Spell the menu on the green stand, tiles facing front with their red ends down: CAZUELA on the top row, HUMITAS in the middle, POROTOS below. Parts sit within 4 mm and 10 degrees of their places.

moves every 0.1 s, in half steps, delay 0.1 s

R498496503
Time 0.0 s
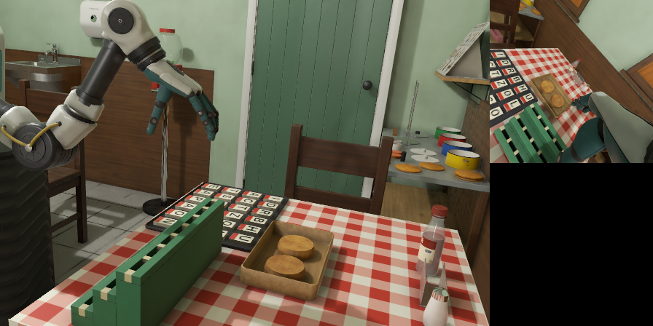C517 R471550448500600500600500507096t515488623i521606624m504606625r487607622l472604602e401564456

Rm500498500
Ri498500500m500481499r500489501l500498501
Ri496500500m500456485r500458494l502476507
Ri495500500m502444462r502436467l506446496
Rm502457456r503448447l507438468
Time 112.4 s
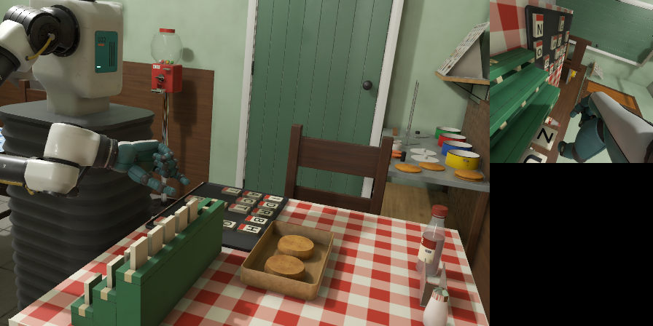C517 R470579453588542477526498596031t515515625i515578625m506544573r490540564l478540557e349567453

R539502558517494536500
R543504559518494539500m500500501r500500501
R547504560517496541500
R550506559517496543500
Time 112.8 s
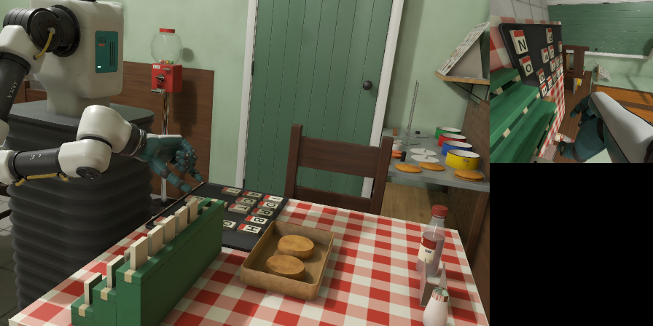C517 R478581464575564486524493597031t515515625i515578625m507543574r490540566l479539559e368576459

R549506558515496542500
R549506558515498542500
R546508558515498542500
R544510557512498543500
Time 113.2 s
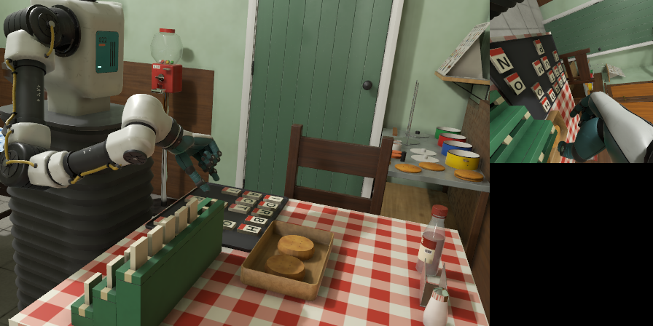C517 R487584475554584494525490596031t515515625i515578625m506544574r490540566l479539559e392580469

R541516555512498543500
R541522552511500541500
R536530548511500541500
R531538545510500543500
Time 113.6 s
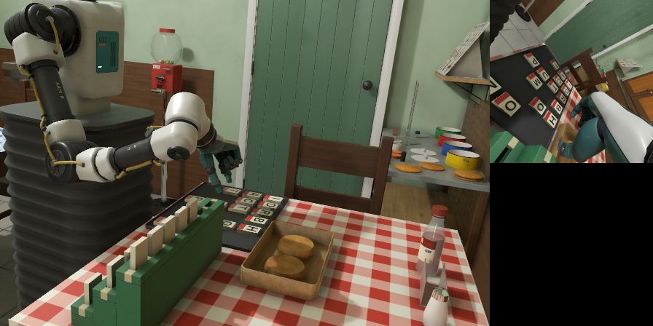C517 R494589485529596501527490596031t515515625i515578625m506544574r490540566l479539559e410578478

R528544542510500543500
R527550541508500542500
R524554541508500542500
R521558542508502542500
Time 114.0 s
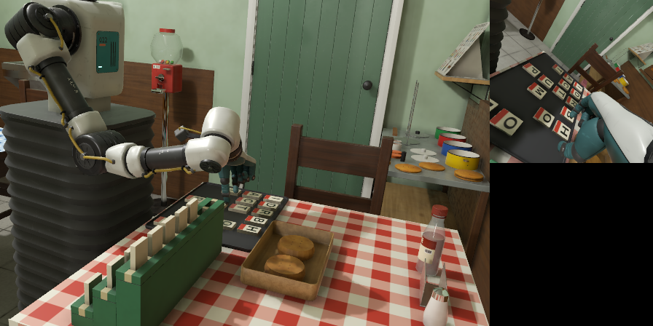C517 R498600493500600507529493595031t515515625i515578625m506544574r490540566l479539559e423572484

R517558541507502541500
R512560537505502536500
R507560533504502531500
R502558524502502520500
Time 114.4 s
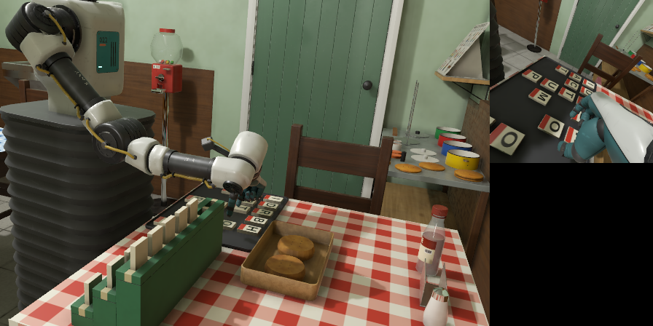C517 R500612500475596512532497595031t515515625i515578625m506544574r490540566l479539559e432564486

R497550513501502508500
R498530506
hold
hold
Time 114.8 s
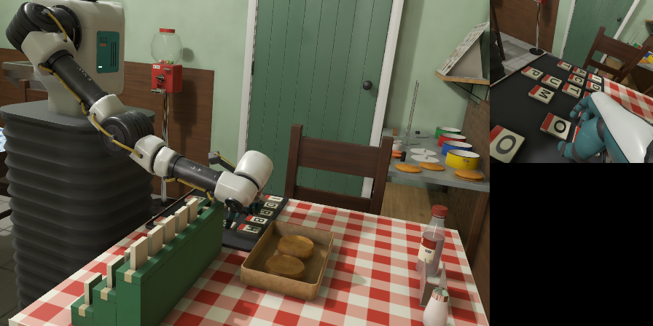C517 R499619501471595512533498595031t515515625i515578625m506544574r490540566l479539559e434562486

R499498502
hold
hold
R499510504t500505500i500495500
R501520506
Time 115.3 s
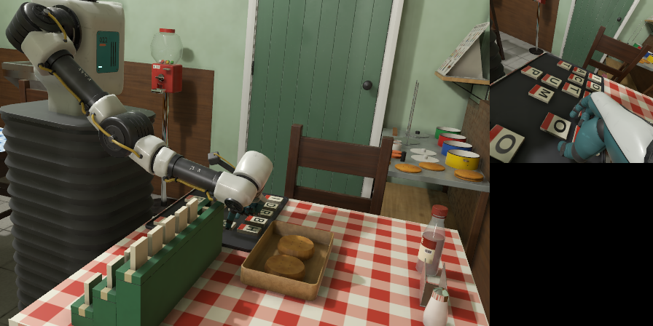C517 R499619501471595512533498594031t515515625i515578625m506544574r490540566l479539559e434562486

R501518506t500505500i500495500
Rt500505500i500494500
hold
Rt498505500i500494500
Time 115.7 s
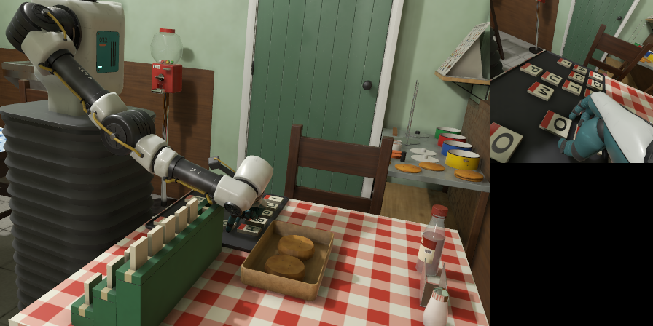C517 R500622502471595512533498594024t516519625i515572626m506544574r490540566l479539559e435561486

Rt498506500i500494500
Ri500494500
Rt499507499i501495499
R496502505t499514497i502490497m500500497r500500498l500501498
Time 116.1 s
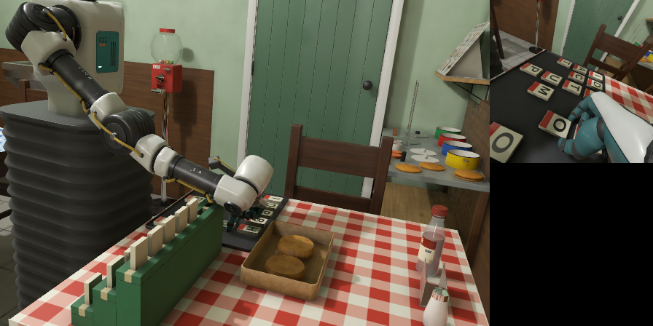C517 R500622502471595512533498594021t517520625i515568626m506544574r490540566l479539559e435561486

Rt500520495i503484495r500500497l501500497
Rt500520495i502484495m500500497
R498492503t500521495i502482495m500500497r500500497l501501498
R499476502500500500500t500520495m500500497r500500497l501500498
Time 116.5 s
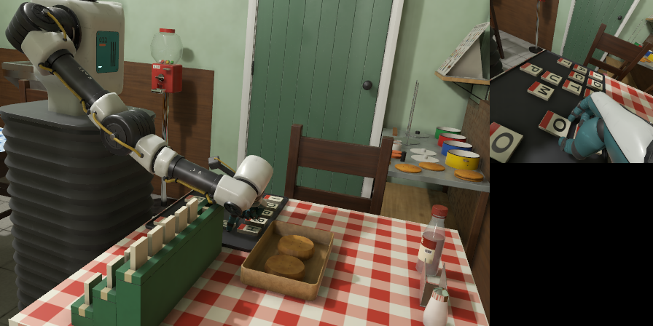C517 R500622502471595512533498594019t517522625i515567625m507544571r490540563l479539557e435561486

R495460496499500494500t500517496i502485496m500500497l500500498
R490454490497500488500t500512498i501489498m500500497r500500497l500500498
R476454482495498481500t500509498i501491498m500500497l500500498
R466452479495498474500t501511498i502489497m500500497r500501497l500501498
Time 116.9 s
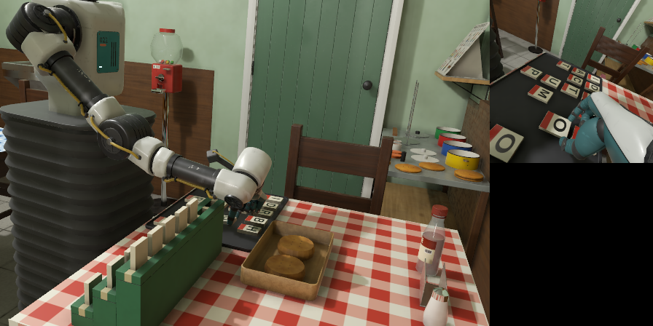C517 R499615500476597511533497595019t516522625i515568626m507544567r490540560l479540554e429568487

R456450476493498469500t501510498i502489497m500500497l500501498
R447450474493498464500t501513498i501488497r500501498
R441450472489498461500t501515497i501486496m500501498r500501498l500501499
R438452472491498460500t502516496i502485496l500501499
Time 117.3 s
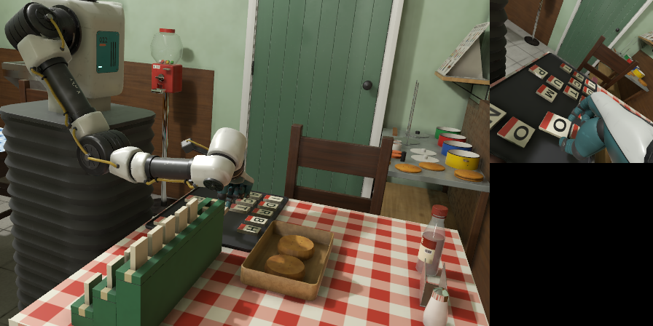C517 R491606495498600506530495595019t516522625i515568626m507544564r490541557l478541552e414579486

R437454474489498461500t502518495i503483495r500501499
R436458471488498460500t502520495i503481494r500502499
R438462469488498460500
R441468469488498460500
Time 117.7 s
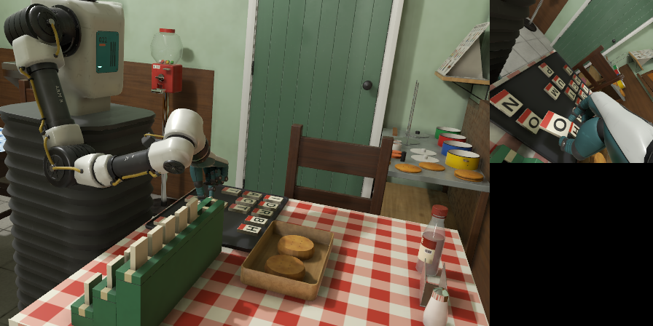C517 R480598488525597498528494596019t516522624i515568625m507545563r490542556l478542551e395585480

R445474467487498462500i503482495
R449482461484500462500
R455490457484500462500
R459496455482500461500
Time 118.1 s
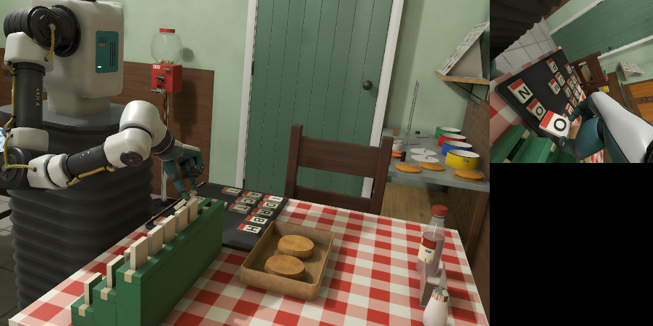C517 R471593481549587490526496596019t517522624i515568625m507545563r490543556l478542551e372583469

R463502453482500461500
R464504452481500462500
R467506451480502464500
R472508455480502467500
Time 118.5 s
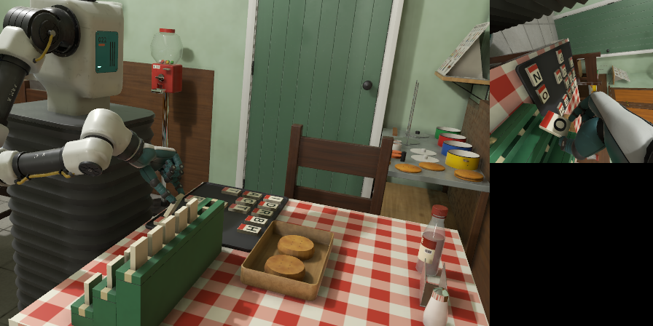C517 R464593471569570481525501597019t517522624i515568626m507545563r490543556l478542551e350573460

R477512462482502471500
R483516469486504476500
R490520477489504484500
R500526487495502491500t500514497i502486496m500500499
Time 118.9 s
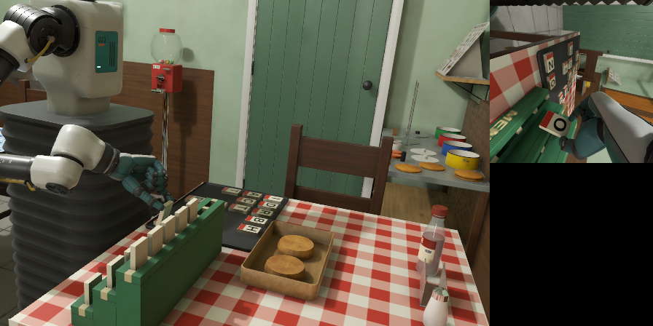C517 R460595463580554473528506596019t517522624i515568626m507545563r490543556l478542551e340567459

R504530495t500509499i501491498
hold
R503506502m500500501
Rt500510498
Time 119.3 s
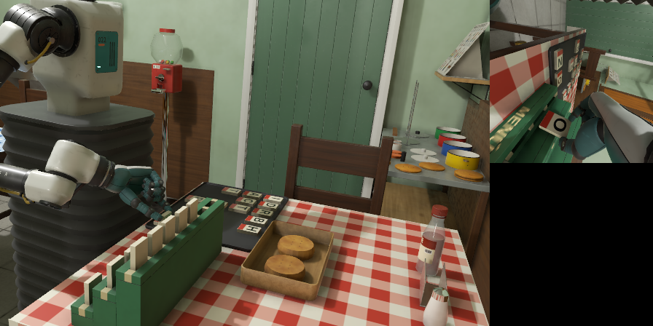C517 R460600462581551472528507596020t516521625i515568625m507545562r490543556l478542551e340570463

hold
hold
R502504501500500503500
R504514501501500506500
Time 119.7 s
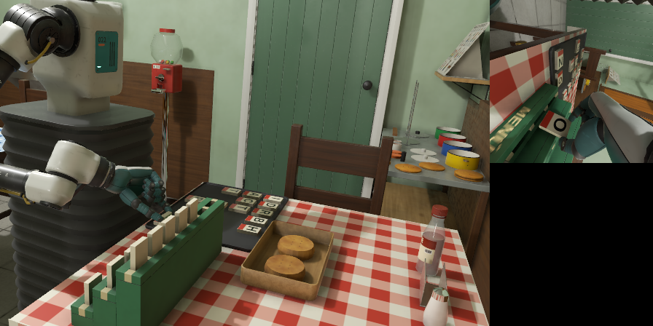C517 R460600462581551472528507596020t516522625i515568626m507545563r490543556l478542551e340570463

R510516503501500506500
R518510503
R511506506501500493500
R498508503503502482500
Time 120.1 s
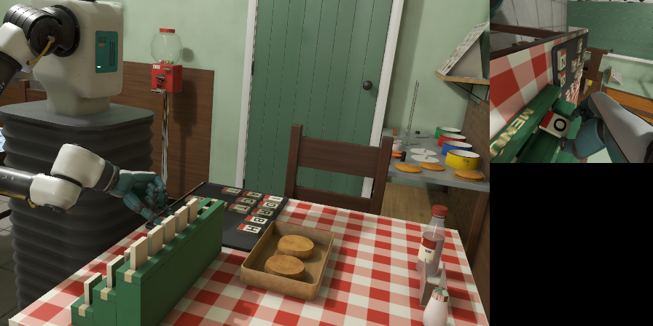C517 R462603462581552473528507596020t516522625i515568625m507545563r490543556l478542551e343574466

R482516501501502470500
R475524503495500464500t502511498i502490498r500500501
R479522504494500472500t502513497i502488497
R490510503495502486500t502515497i502486497r499500500
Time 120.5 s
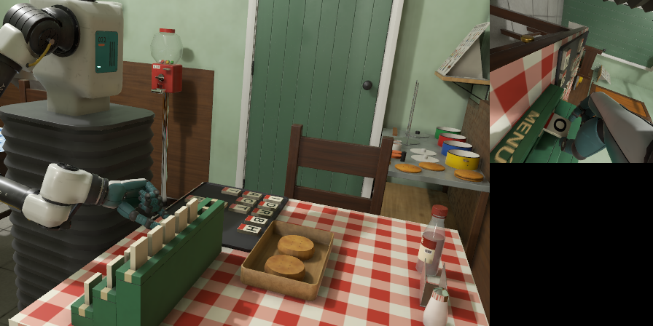C517 R459606462589535472529502596020t516522625i515568626m507545563r490543556l478542551e337576475

Rt501510498i501491498m500500499
hold
Ri501490498m499500500
Rm500500501
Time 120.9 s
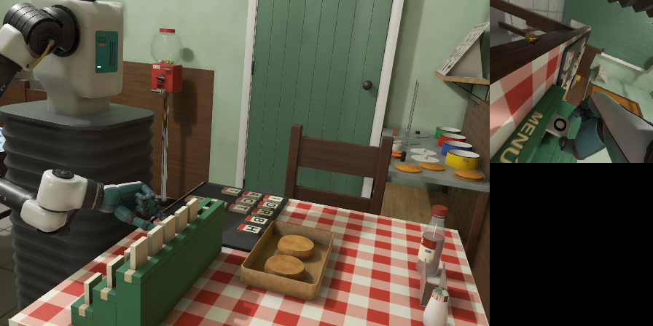C517 R458606462590534471530502595020t516522625i515568626m506545563r489543556l478542551e337576476

Rt500508499i501492498
Rt500503499i501496499m501500500
R500496503t500499500i500501500m500500499
R496492505t500497500i500503500
R491488505t500496500i500505500
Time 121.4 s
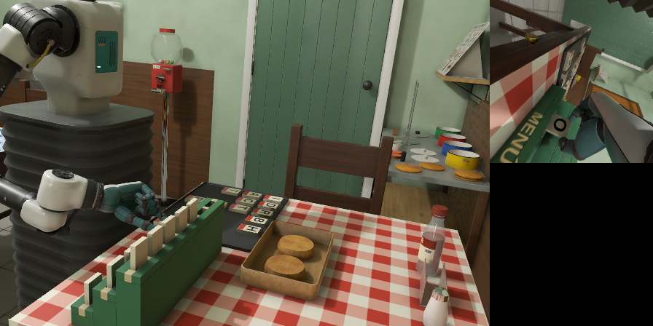C517 R458606462590534471530502595022t516520625i515569626m507545563r489543556l478542551e336576476

R480480510t499491500i500511500m500499504r500498503l501498502
R469470514t499495500i500508500m500499506r501497504l501497503
R471472518502498504500t499498500m500501507r500498507l501498505
R482480524504498508500m500500506r500499505
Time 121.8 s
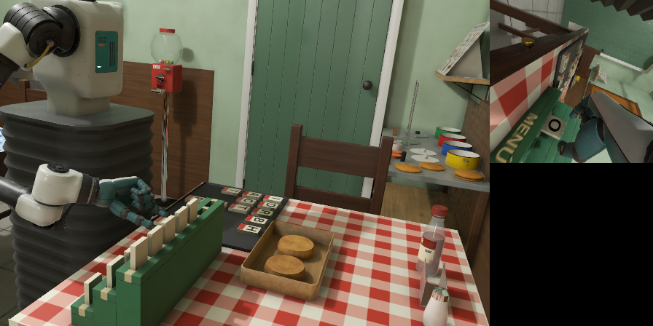C517 R454602464589534471530502595033t516514625i515579626m507544567r490541559l479539553e330570473

R497492530507496513500i501499500m500500506r500500504
R507498536511496519500l500500502
R518504542514496524500t500501500r500500502
R523508546515496529500r500500502l500500502
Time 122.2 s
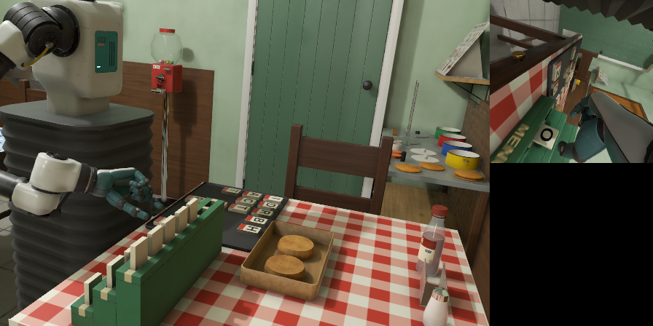C517 R453602470586544475528500596031t515515625i515578626m507544574r490540564l478539557e331570471

R530512549517494533500
R534512547516496538500l501500502
R540510543517498541500
R542508540515498539500
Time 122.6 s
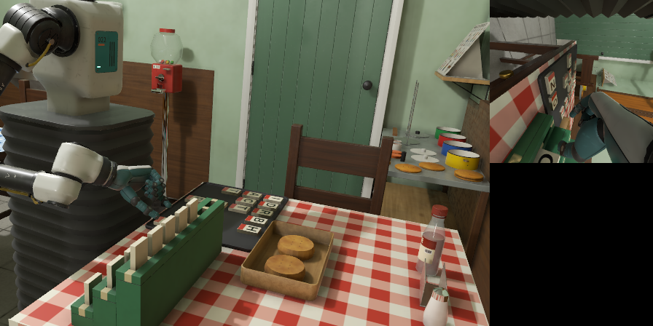C517 R458605479575564483526496597031t515515625i515578626m507544574r490540566l479539559e344579474

R543506539515500539500
R542504538514500541500
R540504536514502541500
R541504535512502540500
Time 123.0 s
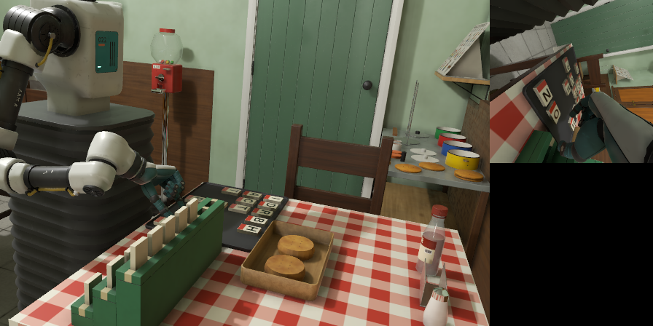C517 R465607487555583489527494596031t515515625i515578626m507544574r490540566l479539560e364587481

R541506532511502541500
R541506529509500540500
R538508522509500537500
R537512514507502533500
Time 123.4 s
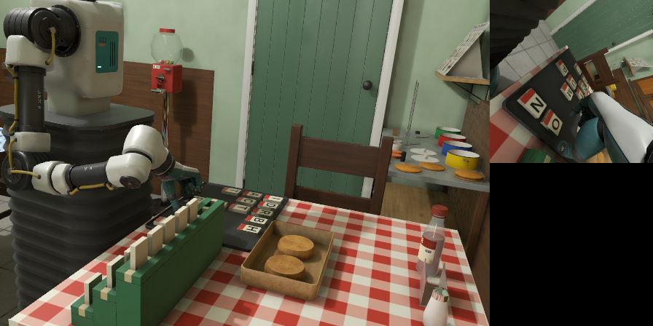C517 R472610493531595495530495595031t515515625i515578626m507544574r490540566l479539560e385589487

R532516505505502529500
R526520500503502522500
R515526497502500514500
R507534498
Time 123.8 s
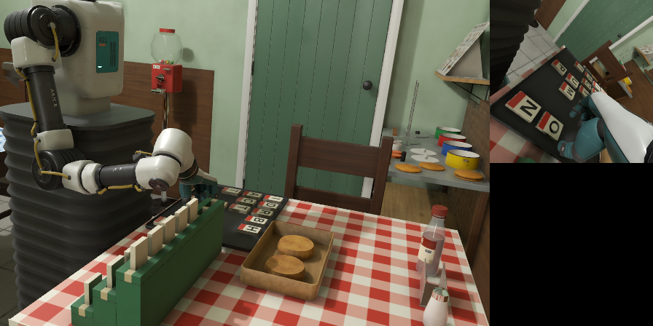C517 R477614493513599498532498595031t515515625i515578626m507544574r490540566l479539560e395587489

R501528498
R499514502500500500500
hold
hold
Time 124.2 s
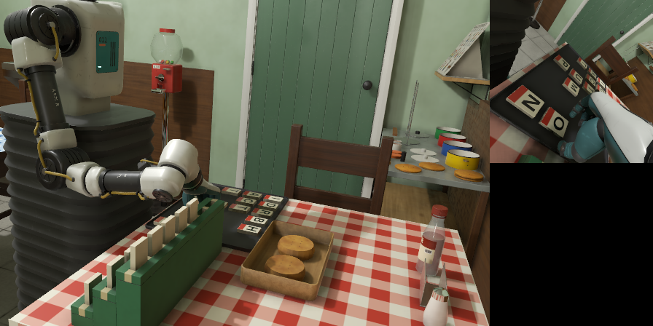C517 R477619493512599499531498595031t515515625i515578626m507544574r490540566l479539560e395587489

hold
R501510506t500505500i500494500
R499520507
R499518507t500505500
Rt500505500i500494500
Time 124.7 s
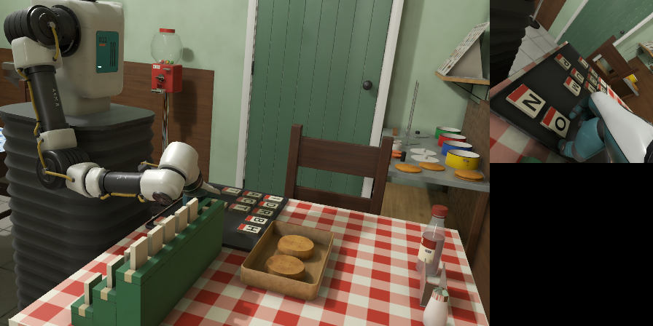C517 R477621493512599499531498595024t515519625i516573626m507544574r490540566l479539560e395587490

Ri500494500
Rt500505500i500494500
Rt500502499i500498499
Rt500508498i500492498m500500499r500500499l500500499
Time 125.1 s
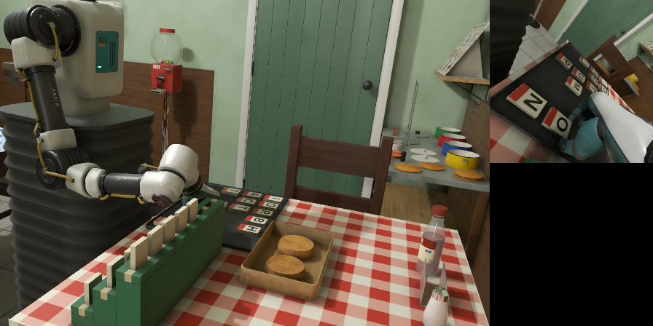C517 R478622494512599498531498595021t515521624i515568625m507544574r490540566l479539559e395587490

Rt501515497i502486496m500500497r500500497l500500497
Rt501519496i502483495
Rm500500497r500500497
R498490503i502483495m500500497r500500497l501501497
R498472503500500497500m500500497
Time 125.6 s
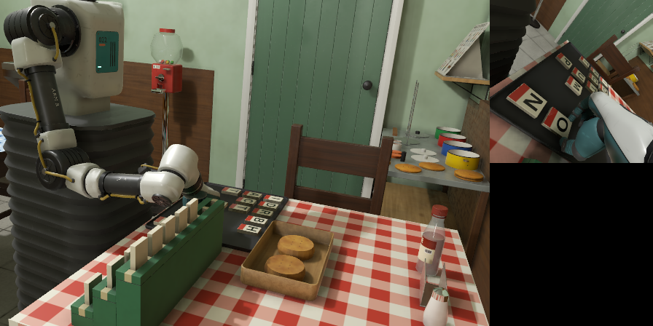C517 R477621494512599498531498595019t515522624i515567625m507544570r490540562l479539556e395587490

R489456504499500492500t501519496m500500497r500500497
R475450503499498484500m500500497r500500497l500500498
R455452496500496474500
R441452482499494466500m500500497r500501497l500500498
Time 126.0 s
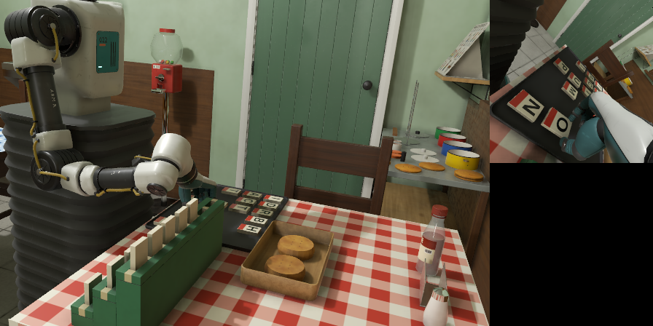C517 R474613494521598498530495595019t515522624i515567625m507544566r490540559l479540553e388588488

R435458467496494459500
R433468453495492458500
R433480443495492458500t502518495m500501498r499501499l500501499
R435488434495492458500
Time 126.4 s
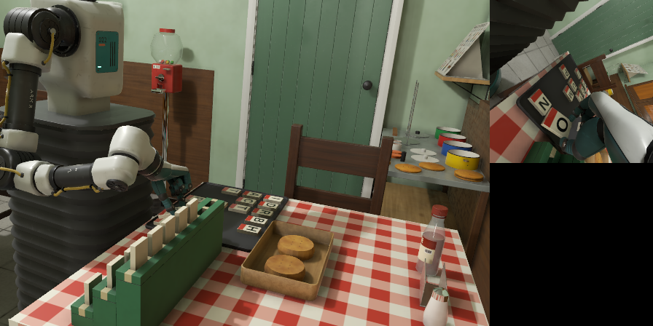C517 R462606485547588497523490597019t515522624i515567625m507544564r490541557l479540552e365585475

R439494425492494458500
R447496415490496457500t502518496r500502499l500501499
R456496413489498459500
R462496412487502462500
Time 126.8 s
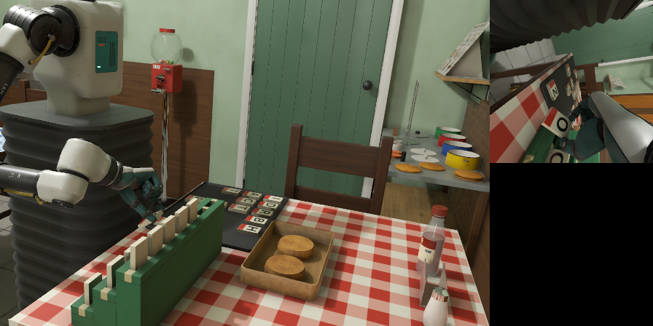C517 R452605470569572496517489598019t515522624i515567625m507545563r490543556l478542551e342570462

R467494411485502463500
R471494414486504466500
R473492414486504466500
R475490412485506468500
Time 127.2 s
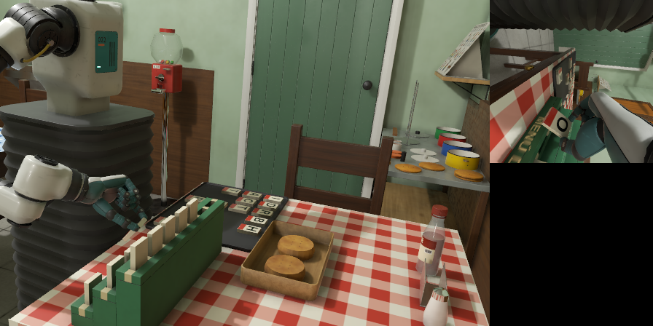C517 R446603453584554490516493598019t515522624i515567625m507545563r490543556l478542551e333559455

R474486406483508467500
R475484402481510465500
R476482403480510464500
R478482404479512466500
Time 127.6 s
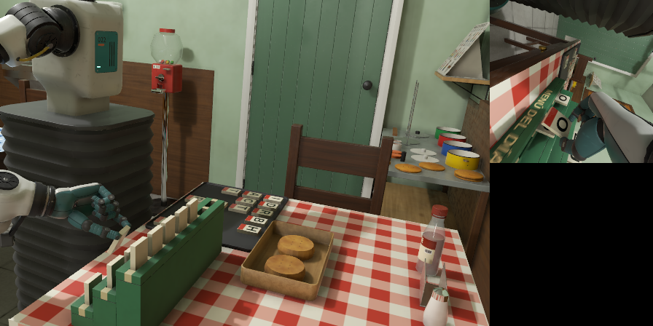C517 R442599435593532481520500598019t515522624i515567625m507545563r490543556l478542551e329551452

R483482414481512470500
R490486431486512476500
R499492449489508481500
R509502466493506487500
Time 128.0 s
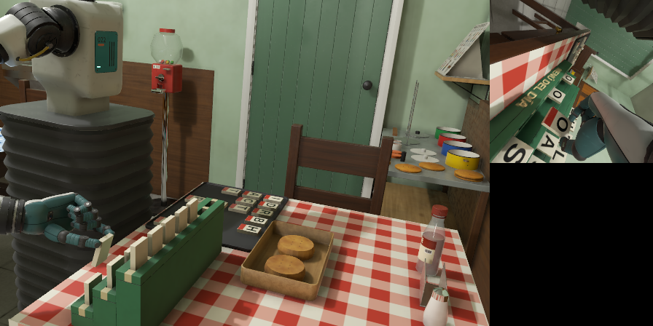C517 R439596420595514473527506596019t515522624i515567625m507545563r490543556l478542551e331553452

R520514478
R529524485498502499500
R530524491
hold
